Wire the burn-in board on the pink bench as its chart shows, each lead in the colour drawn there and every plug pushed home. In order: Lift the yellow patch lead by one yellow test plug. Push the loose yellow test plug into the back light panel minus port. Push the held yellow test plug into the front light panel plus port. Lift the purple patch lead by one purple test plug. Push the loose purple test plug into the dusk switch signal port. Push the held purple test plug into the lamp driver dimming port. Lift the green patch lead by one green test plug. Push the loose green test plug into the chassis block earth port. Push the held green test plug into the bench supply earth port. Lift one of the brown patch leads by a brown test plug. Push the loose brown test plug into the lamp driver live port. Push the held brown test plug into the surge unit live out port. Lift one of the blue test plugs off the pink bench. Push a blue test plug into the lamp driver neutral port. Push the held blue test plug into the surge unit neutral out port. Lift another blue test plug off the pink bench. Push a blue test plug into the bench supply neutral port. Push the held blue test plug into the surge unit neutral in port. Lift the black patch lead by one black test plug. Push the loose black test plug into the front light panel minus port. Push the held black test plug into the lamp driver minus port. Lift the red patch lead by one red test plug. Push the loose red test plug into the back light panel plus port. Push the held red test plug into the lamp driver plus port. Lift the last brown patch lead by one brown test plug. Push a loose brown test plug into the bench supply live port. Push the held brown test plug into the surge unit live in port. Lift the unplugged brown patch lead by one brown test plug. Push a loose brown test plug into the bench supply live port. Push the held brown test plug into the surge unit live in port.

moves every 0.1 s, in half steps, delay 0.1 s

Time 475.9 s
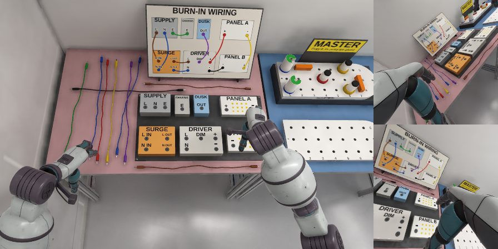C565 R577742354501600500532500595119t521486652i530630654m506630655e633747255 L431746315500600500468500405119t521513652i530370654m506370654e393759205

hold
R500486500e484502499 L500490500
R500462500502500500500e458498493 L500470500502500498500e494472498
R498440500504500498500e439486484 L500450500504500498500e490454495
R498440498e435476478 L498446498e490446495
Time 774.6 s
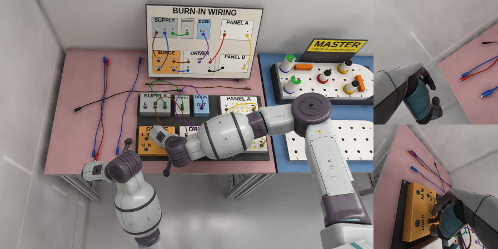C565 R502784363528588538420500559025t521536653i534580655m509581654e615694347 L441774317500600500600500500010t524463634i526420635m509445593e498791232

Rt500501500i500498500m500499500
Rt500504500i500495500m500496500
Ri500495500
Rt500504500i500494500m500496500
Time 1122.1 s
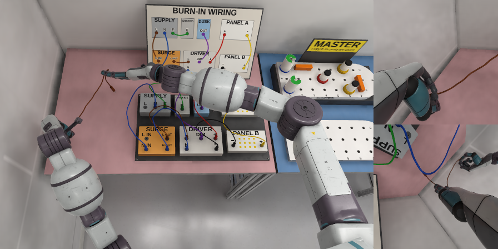C565 R464732432461502592418545464035t572628591i537677620m507690625e607699346 L400774365517596522581500441000t524452633i527433637m509444578e459774246

Rm499499501 L493506489
L493506489
L493506491
L493506491
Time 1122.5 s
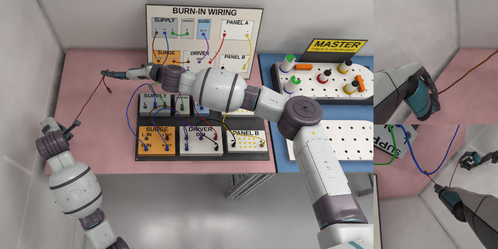C565 R464732432461502592418545464035t572628591i537677620m506690625e607699346 L399775363517596522581500441000t524452633i527433637m509444578e459775244

L495506492
R501500503 L493506491t501492496i502509495
Rm499497504 L495504492t501490495i502511494
Rm499496505 Lt501488494i502512493
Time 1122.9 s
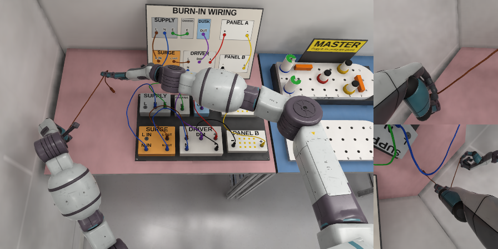C565 R464732431461502592419546464036t572628591i537677620m506692623e607698346 L398775362517596522580500441000t524452633i527433637m509444578e459775243

Rm499494507 L499502497t502487493i503513492
Rm500493508 Lt502485492i503515491
Rm500493509 Li503516490
Rm500493508 Lt502484492
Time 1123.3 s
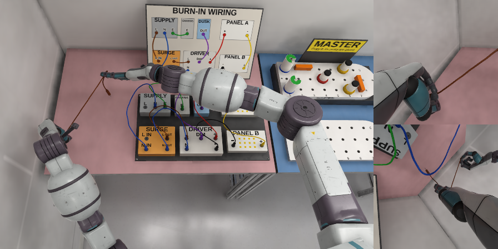C565 R463732431460502592419546464036t572628591i537677620m506692623e607698346 L397775361517596522580500441000t525452633i527433636m509444578e459775242

Rm499493509 L497504497
Rm499492508 L494504493
Rm499492508 L492506488
L490508486
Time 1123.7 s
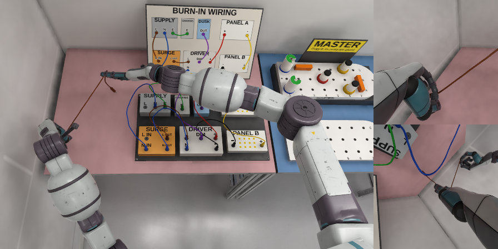C565 R463732431460502592419546464036t572628591i537677620m506692624e607698347 L397776361517596522580500441000t525451634i529433637m509444578e459775242

Rm499491510 L492508488
hold
Rm499489513 L496506494
Rm499488514 L496506494
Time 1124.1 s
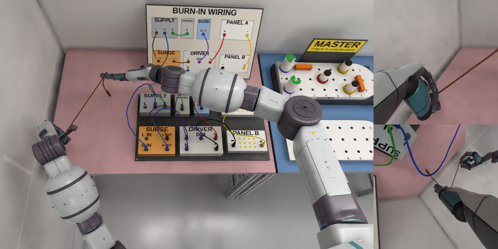C565 R463733431460502592419546464037t572628591i537677620m506693621e607698347 L396776360517596523580500441000t525451634i529433637m509444578e458775241

Rm499487514
Rm499486514
Rm499486514
Rm499487513 L493506491
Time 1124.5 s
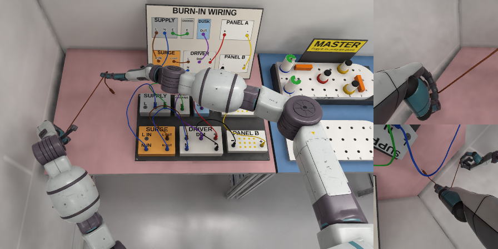C565 R463733431460502592419546463036t572628591i537677620m506691624e607698347 L396776360517596523580500441000t525451634i529433637m509444578e458775241

Rm499487513 L492508488
L490510488
Rm499487514 L490510488
Rm499486515 L490510488
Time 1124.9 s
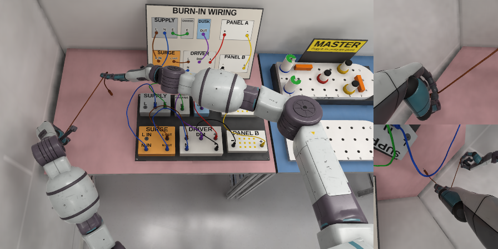C565 R463733430460502591419546463036t572628591i537677620m506691623e607698347 L396777359517596523580500440000t526451634i529433637m509444578e458776240

Rm499485516
hold
Rm499483518
Rm499482519
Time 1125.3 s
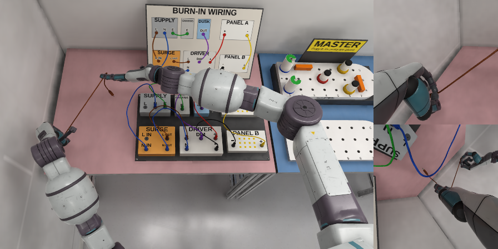C565 R463733430459502591419546463036t572628591i537677620m506693622e607698347 L395777359517596523580500440000t526451634i529433637m509444578e458776240

Rm499481519
Rm499481519
Rm499481519
Rm499481518
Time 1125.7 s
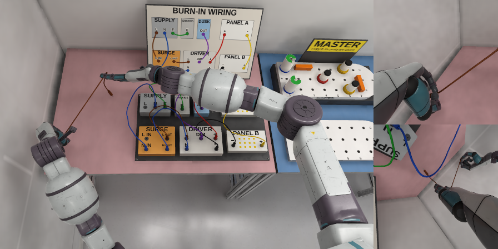C565 R463733430459502591419546463036t572628591i537677620m506691624e607698347 L396777359517596523580500440000t526451634i529433637m509444578e458776240

Rm499481519
Rm499481519
Rm499481518
Rm499480518
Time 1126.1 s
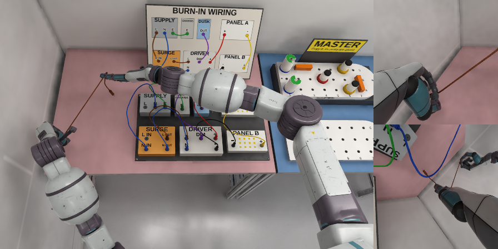C565 R463733430459502591420546463035t572628591i537677620m506691625e607698347 L396777359517596523580500440000t526451634i529433636m509444578e458776240

Rm499480518
hold
hold
hold
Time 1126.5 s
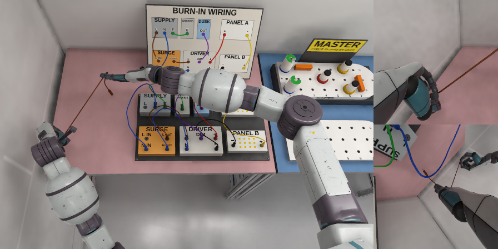C565 R462733430459502591420546463035t572628591i537677620m506689626e607698347 L396777359517596523580500440000t526451634i529433636m509444578e458776240

L494506493
L498502499
Rm499482517 L504498506
L507496511
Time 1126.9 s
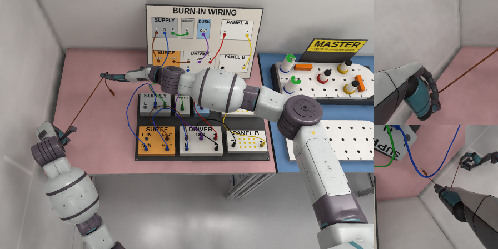C565 R463733430459502591420546463034t572628591i537677620m506689627e607698347 L396776359517596523580500440000t526451634i529433636m509444578e458776240

Rm499484515 L510496514
Rm499487512 L512494515
Rm499490509 L513492516
Rm499493506 L511492517
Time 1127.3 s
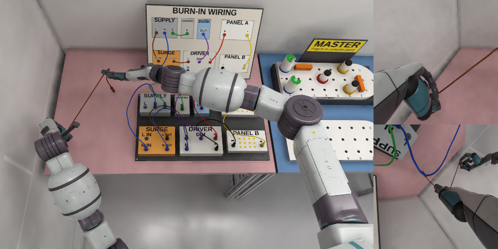C565 R463732431460502592419546463031t572628591i537677620m506682634e607698347 L398775363517596522580500441000t526451634i529433636m509444578e459775243

Rm499497503 L512492515
R501496503502500501500m499500500 L507496509
R497496501505498498500m499503498
R496492499510496495500m500504496
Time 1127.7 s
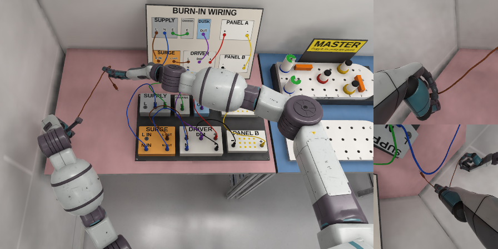C565 R464732432460502592419546464029t572628591i537677620m505679637e607698347 L401773365517596522581500441000t525451634i529433637m509444578e460774246

R492488497513496494500m500505495
R492482497518494492500m501505494
R489478496524492487500m501506494
R488476493529490485500m501505495 L499500502
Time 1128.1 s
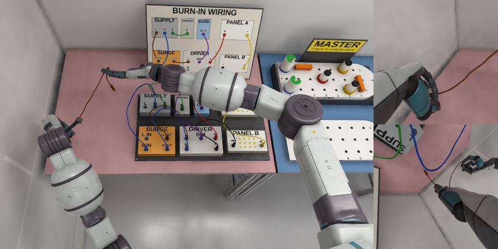C565 R462729432457495590422553466033t572628591i537677620m505685631e607696347 L400773365517596522581500441000t525451634i529433637m509444578e460774246

R485474490532490484500m500503496
R483472487534488483500m500501498 L500502500
R480472484537486482500m500501498
R481472482537486480500
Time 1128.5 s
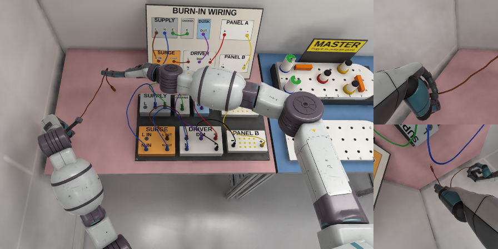C565 R459723430449481584431568474035t572628591i537677620m506690625e605693347 L400773366517596522581500441000t525451634i529433637m509444578e460774246

R480474480539486480500 L500502500
R479474477540486479500m500500501
R477478475540486479500m500499501
R478478473539486480500
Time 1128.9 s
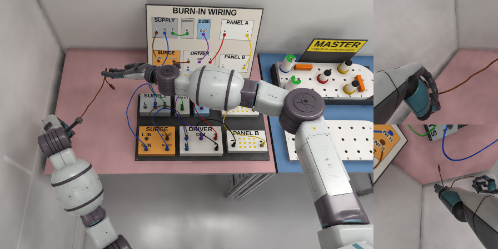C565 R454718425437468571444582488036t572628591i537677620m506691624e604688348 L400774365517596522581500441000t525451634i529433637m509444578e460774246

R481486472537486480500m500499501 L500500500
R483490472537488482500 L500502500
R482488474533488485500m500499501
R484496475529490485500 L500502500
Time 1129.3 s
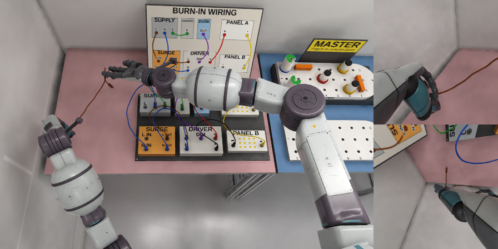C565 R450713419426460555457590508035t572628591i537677620m506690625e602684348 L400774366517596522581500441000t525451634i529433637m509444578e460774246

R485494477526490486500m500499501
R488496481521492489500
R491500484516494491500
R495500490511496493500
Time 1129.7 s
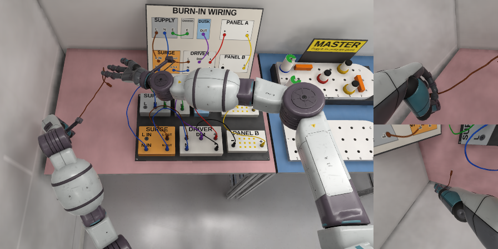C565 R446713413419459542465591522035t572628591i537677620m506689626e601681348 L400774366517596522581500441000t525451634i529433637m509444578e460774246

R498500495508498496500
R499500497
hold
hold
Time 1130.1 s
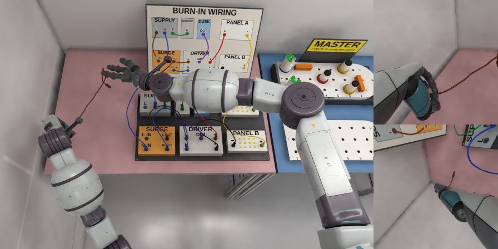C565 R445713411417459538467591527035t572628591i537677620m506689626e601681348 L400774366517596522581500441000t525451634i529433637m509444578e460774246

Rm501500500
hold
hold
L497502497
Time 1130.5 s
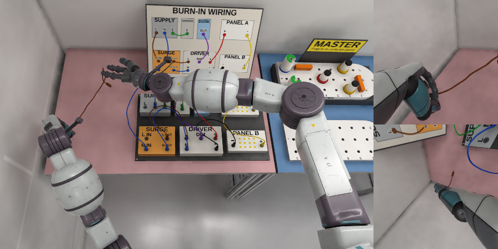C565 R445712411417459538467591527035t572628591i537677620m506689626e601681348 L400774366517596522581500441000t525451634i529433637m509444578e460774246

L494504493
L493506491
Rm500501500 L493506491
L493506491
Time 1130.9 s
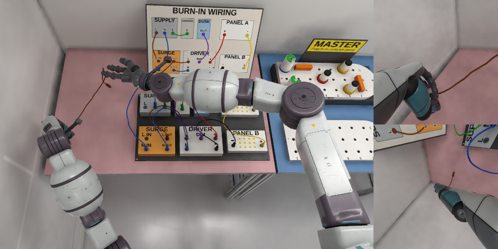C565 R445713411417459538467591527035t572628591i537677620m506689626e601681348 L400775365517596522581500441000t525451634i529433637m509444578e459774245

L493506491
Rm501500499 L493506489
Rm502501499 L493506489
L493504491
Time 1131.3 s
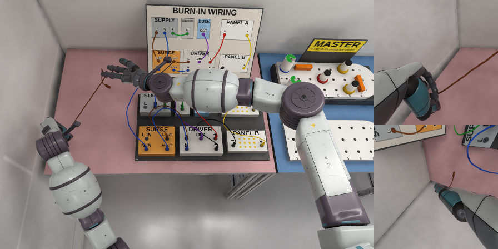C565 R445713411417459538467591526035t572628591i537677620m504690625e601681348 L398776363517596522581500441000t525451634i529433637m509444578e459775243

R503498503503500499500m505502497 L493504491
L494504493
Rm507500499
Rm508501497
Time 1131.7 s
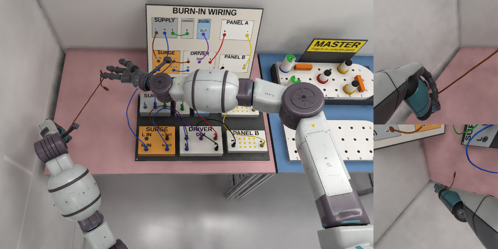C565 R445713411417459537466591525035t572628591i537677620m502691625e601681348 L397776361517596522580500441000t525451634i529433637m509444578e459775242

Rm509502496 L499502497
Rm510502496
Rm510502495
Rm510502494 L497504497
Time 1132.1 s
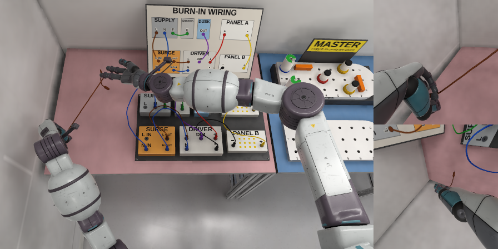C565 R445713411417459538466591525035t572628591i537677620m503690626e601682348 L397776361517596522580500441000t525451634i529433637m509444578e459775242

Rm510503493 L495506492
Rm510501495 L492508488
Rm510498500 L490508488
Rm510494505 L491508490
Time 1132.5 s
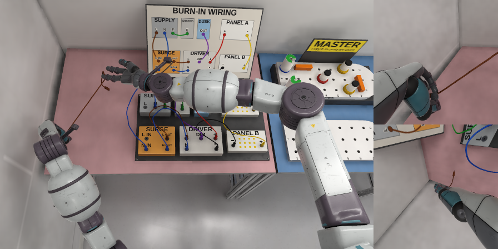C565 R445713411417459538466591524037t572628591i537677620m505695617e601682348 L397777361517596522580500441000t525451634i529433637m509444578e459775241

Rm511492508
R505496508m511496506
Rm512497506
Rm512500502
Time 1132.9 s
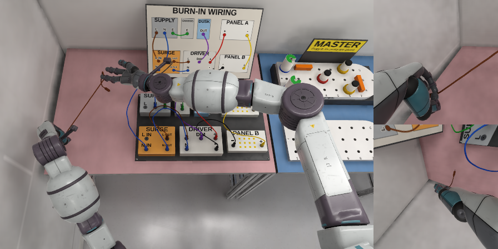C565 R445713410417459538465591523036t572628591i537677620m504691620e601682348 L396777360517596523580500441000t525451634i529433637m509444578e458776241

Rm512496506
Rm513494508 L496504494
Rm513493509 L495506492
Rm513493507 L492508488
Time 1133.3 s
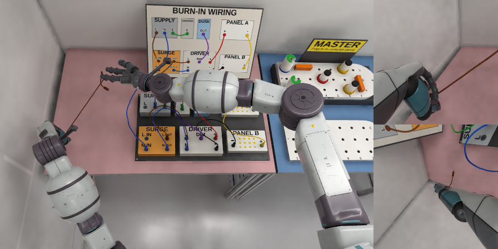C565 R445713410417459538465591523036t572628591i537677620m504692623e601682348 L396777360517596523580500441000t525451634i529433637m509444578e458776241

Rm514494506 L490510488
L490510488
L491508490
Rm515495505
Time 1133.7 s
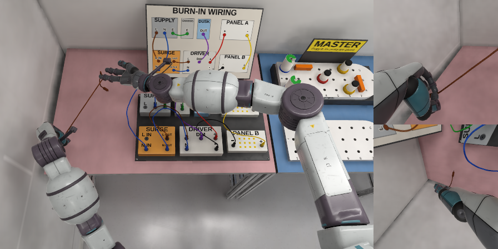C565 R444713410417459538465591522035t572628591i537677620m504690625e601683348 L396778359517596523580500440000t525451634i529433637m509444578e458776240

Rm516494505
hold
hold
Rm517495505
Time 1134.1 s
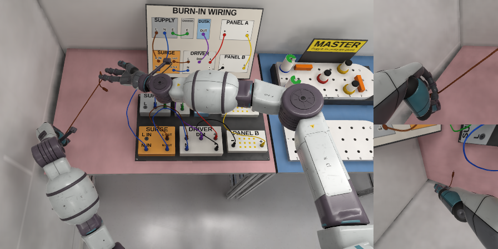C565 R444713410417459538464591522035t572628591i537677620m504689626e601683348 L395778359517596523580500440000t525451634i529433637m509444578e458776240

L491508490
L490508488
L488510485
Rm518494505 L488510487
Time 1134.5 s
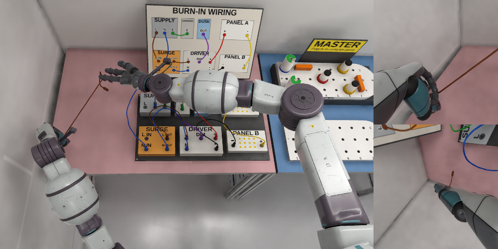C565 R444714410417459538464591521035t572628591i537677620m504690625e601683348 L395778358517596523580500440000t525451634i529433637m509444578e458776239

Rm519493505
L491508490
Rm519493506
Rm520493506
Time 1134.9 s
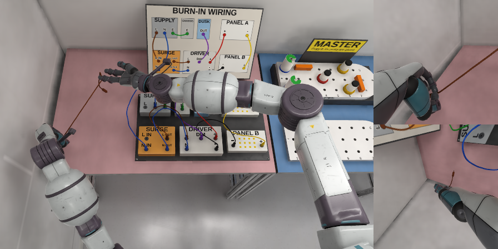C565 R444714409417458538464591521035t572628591i537677620m504690625e601683348 L395779358517596523580500440000t526451634i529433637m509444578e458776239

hold
hold
Rm521492507
hold
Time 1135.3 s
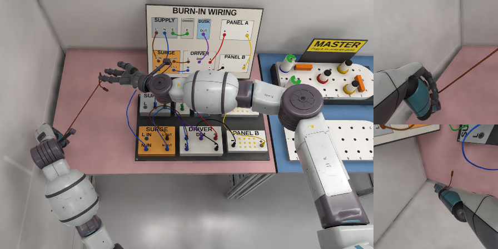C565 R444714409417458538464591521035t572628591i537677620m504690625e601683348 L395779358517596523580500440000t526451634i529433636m509444578e458776239

hold
hold
Rm522492506
hold
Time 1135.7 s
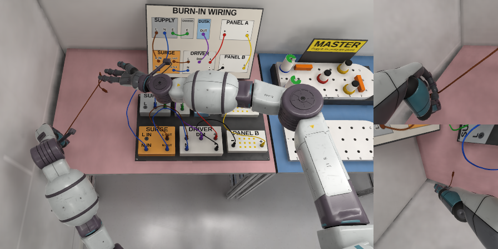C565 R444714409417458538464591520035t572628591i537677620m505690625e601683348 L395779358517596523580500440000t526451634i529433636m509444578e458776239

hold
hold
Rm522493506
hold
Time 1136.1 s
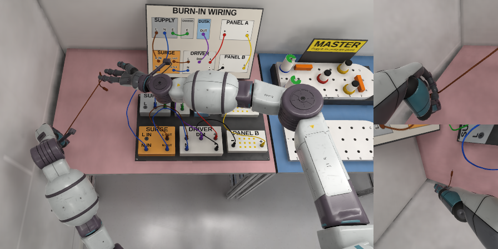C565 R444714409417458538464591520035t572628591i537677620m506689626e601683348 L395779358517596523580500440000t526451634i529433637m509444578e458776239

hold
L492508488
L488510485
Rm522491506 L487512484
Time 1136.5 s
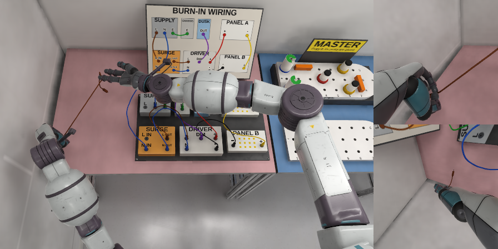C565 R444714409417458538464591520035t572628591i537677620m506690626e601683348 L395779358517596523580500440000t526451634i529433637m509444578e458776239

L487512484
hold
L490510488
hold
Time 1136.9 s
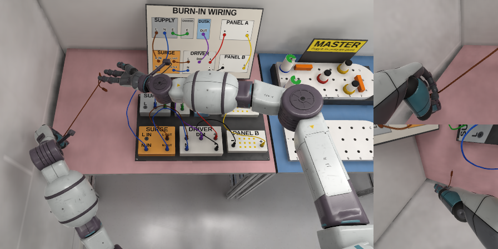C565 R444714409417458538463591519035t572628591i537677620m506690625e601684348 L394779357517596523580500440000t526451634i530433637m509444578e458776238

hold
hold
Rm523491507 L488510487
L487512484
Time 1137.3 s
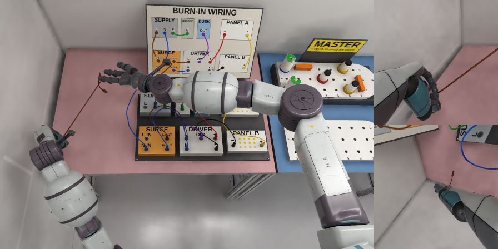C565 R444714409418458538463591519035t572628591i537677620m506690625e601684348 L394779357517596523580500440000t526451634i530433637m509444578e458776238

L485514482
L485514482
hold
Rm524489508
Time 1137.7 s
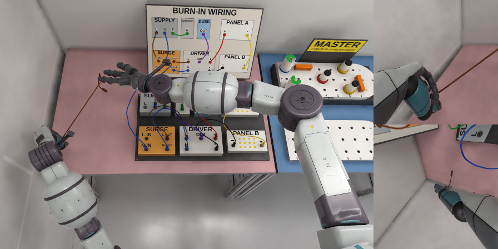C565 R444714409418458538463591519035t572628591i537677620m505691624e601684348 L393779356517596523580500440000t527452634i530433637m509444578e458777237

hold
Rm524489508
Rm524490508
hold
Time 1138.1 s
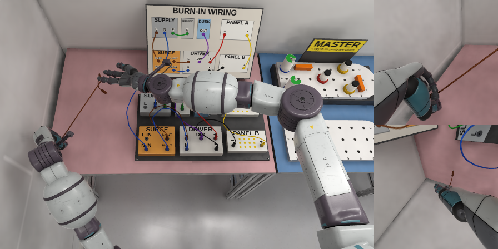C565 R444714409418458538462591518035t572628591i537677620m505690625e601684348 L393779356517596523580500440000t527452634i530433637m509444578e458777237

L488514485
Rm525489509 L487514482
L485516482
Rm525488510 L484514481
